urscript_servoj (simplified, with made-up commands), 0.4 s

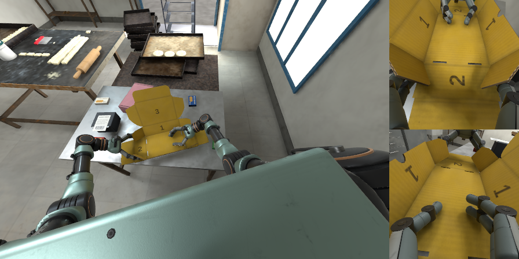R joints 18 -4 54 61 -81 -27, 489 10 21, -1 90 -44, 98 10 19, 40, tips 0 -29 145, 12 28 146, -12 28 147. L joints 20 19 57 69 -91 -15, 497 222 31, 0 -79 -62, -100 0 0, 126, tips 0 74 143, 12 -76 143, -12 -74 144. Torso joints 791. Base. Camera 114 -18 736, 49 -14 -86, -28 -96 0
right: servoj([0.3219, -0.0706, 0.9441, 1.0724, -1.4119, -0.4703])
right: rq_move(174)
right: set_thumb([0.000, -0.029, 0.145])
right: set_index([0.012, 0.028, 0.146])
right: set_middle([-0.012, 0.028, 0.147])
left: servoj([0.3457, 0.3322, 1.0006, 1.2022, -1.5930, -0.2632])
left: rq_move(0)
left: set_thumb([0.000, 0.074, 0.143])
left: set_index([0.012, -0.076, 0.143])
left: set_middle([-0.012, -0.074, 0.144])
set_torso([0.791])
set_base([0.000, 0.000, 0.0000])

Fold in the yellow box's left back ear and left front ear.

right: servoj([0.3182, -0.0733, 0.9285, 1.0607, -1.3844, -0.4994])
right: rq_move(171)
right: set_thumb([0.000, -0.031, 0.146])
right: set_middle([-0.012, 0.027, 0.147])
left: servoj([0.3449, 0.3374, 1.0059, 1.2185, -1.5971, -0.2634])
left: rq_move(3)
left: set_thumb([0.000, 0.070, 0.146])
left: set_index([0.012, -0.072, 0.144])
left: set_middle([-0.012, -0.071, 0.144])
set_base([0.000, 0.000, -0.0001])
